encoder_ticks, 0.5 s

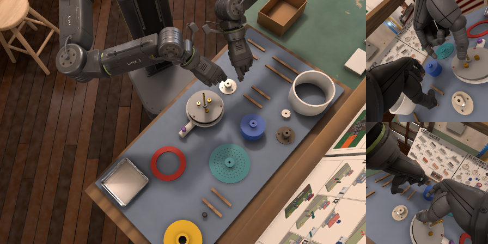R joints 80 28 -73 100 68 -66 52, 540 28 1035, -14 29 -95, 90 43 0, 30, tips 13 10 105, 13 68 105, 5 37 62, -9 34 55, -18 33 50. L joints 89 43 -89 115 49 -70 68, 550 96 1005, 12 -3 -99, -98 19 -12, 30, tips 13 -10 91, 13 -69 91, 5 -37 63, -8 -33 55, -18 -32 50. Torso joints 714. Base. Camera 983 -206 1904, -37 8 -92, 45 89 -11
2960,2369,1219,3183,2823,1301,2639,30,13,10,105,13,68,105,5,37,62,-9,34,55,-18,33,50,3057,2535,1032,3351,2605,1248,2824,30,13,-10,91,13,-69,91,5,-37,63,-8,-33,55,-18,-32,50,714,0,0,2048

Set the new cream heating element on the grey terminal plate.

2871,2303,1162,3149,2719,1385,2669,29,13,11,105,13,69,105,5,36,62,-9,34,54,-17,33,50,3112,2662,1048,3385,2704,1275,2721,30,12,-10,91,13,-69,91,5,-37,63,-8,-33,55,-18,-33,49,712,0,0,2048
